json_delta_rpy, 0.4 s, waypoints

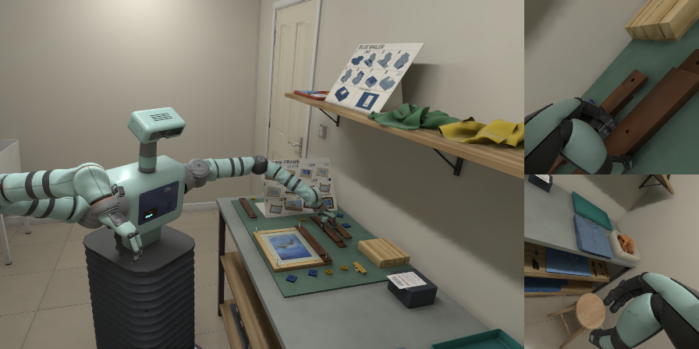R 408 -357 1153, 0 0 -100, 100 3 0, 33, tips 13 17 105, 20 62 105, 6 62 105. L 548 644 853, 0 0 -100, -63 -78 0, 31, tips 13 -16 104, 20 -59 105, 6 -60 105. Base. Camera 1068 -812 1635, -50 80 -33, 84 54 5

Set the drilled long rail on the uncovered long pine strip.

{"right": {"position": {"x": -0.1, "y": 0.7, "z": 0.4}, "grip": 0.40, "thumb": {"thumb_x": -0.1, "thumb_y": 0.4, "thumb_z": -0.8}, "middle": {"middle_x": -0.1, "middle_y": -0.5, "middle_z": -0.1}}, "left": {"position": {"x": -8.7, "y": -22.2, "z": 71.3}, "grip": 0.20, "thumb": {"thumb_x": 2.0, "thumb_y": -21.4, "thumb_z": -5.7}, "index": {"index_x": -1.1, "index_y": 9.6, "index_z": -2.3}, "middle": {"middle_x": -1.0, "middle_y": 9.5, "middle_z": -3.1}}, "base": {"forward": 0.1, "left": 0.0, "turn_left": 0.0}}
